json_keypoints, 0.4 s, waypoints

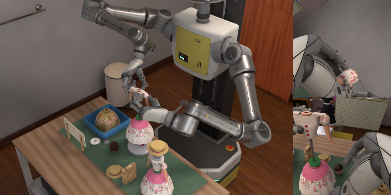R 535 29 239, 13 49 -86, 98 -16 6, 29, tips 14 19 122, 17 82 124, 7 47 80, -11 43 71. L 607 120 303, -32 -94 11, -95 31 -9, 24, tips 15 -28 134, 26 -68 135, 7 -70 135, -11 -47 60. Base. Camera 1463 1016 1239, -56 -56 -61, -70 71 -1
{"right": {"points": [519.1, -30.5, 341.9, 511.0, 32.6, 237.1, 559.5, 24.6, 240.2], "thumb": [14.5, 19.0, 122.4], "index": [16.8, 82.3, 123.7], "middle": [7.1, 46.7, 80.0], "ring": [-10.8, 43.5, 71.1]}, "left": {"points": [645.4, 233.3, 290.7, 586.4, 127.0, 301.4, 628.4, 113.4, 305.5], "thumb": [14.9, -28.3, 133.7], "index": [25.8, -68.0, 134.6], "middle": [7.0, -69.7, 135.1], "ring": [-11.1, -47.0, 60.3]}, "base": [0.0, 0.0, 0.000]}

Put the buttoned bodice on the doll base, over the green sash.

{"right": {"points": [518.9, -30.8, 341.8, 510.9, 32.5, 237.2, 559.4, 24.5, 240.2], "thumb": [14.9, 18.8, 122.5], "middle": [7.1, 46.9, 79.6], "ring": [-10.8, 43.3, 70.9]}, "left": {"points": [645.7, 233.1, 261.7, 593.9, 124.5, 273.1, 621.6, 115.5, 275.8], "thumb": [7.9, -46.3, 128.7], "index": [25.2, -63.8, 133.5], "middle": [6.5, -58.5, 130.3], "ring": [-11.1, -46.4, 60.2]}, "base": [0.0, 0.1, 0.000]}
